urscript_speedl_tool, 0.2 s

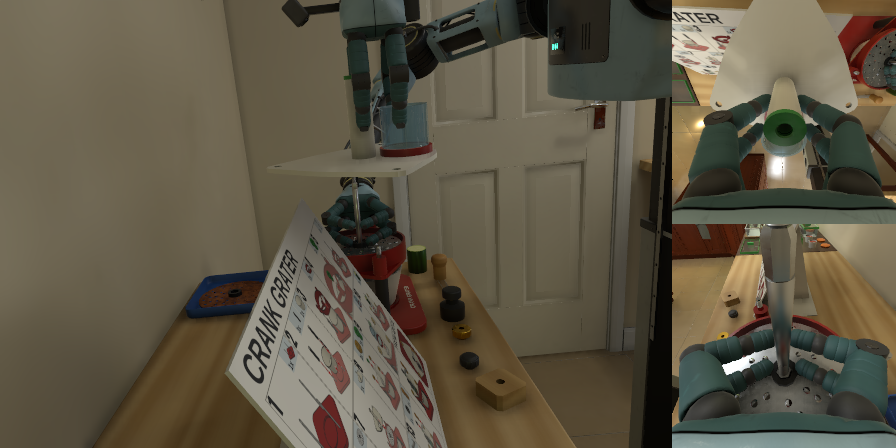R 11 273 849, -7 41 -91, -100 0 8, 7, tips 18 -12 106, 19 11 106, -19 19 109, -19 -19 109. L 43 44 576, 0 100 0, 1 0 100, 20, tips 18 18 131, 19 -18 131, -19 -29 130, -19 30 131. Base. Camera 414, -3 27 96, 99 10 0

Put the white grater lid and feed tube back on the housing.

speedl(in_tool([0.004, 0.001, -0.004, 0.00, 0.00, 0.00]), a=5) # right
rq_move(207) # right
set_thumb([0.000, -0.041, 0.010]) # right
set_index([0.000, 0.046, 0.012]) # right
set_middle([0.000, 0.045, 0.017]) # right
set_ring([0.000, -0.043, 0.017]) # right
speedl(in_tool([0.000, 0.000, 0.000, 0.00, 0.00, 0.00]), a=5) # left
rq_move(244) # left
set_thumb([0.000, 0.000, 0.000]) # left
set_index([0.000, 0.000, 0.000]) # left
set_middle([0.000, 0.000, 0.000]) # left
set_ring([0.000, 0.000, 0.000]) # left
set_base([0.000, 0.000, 0.00])
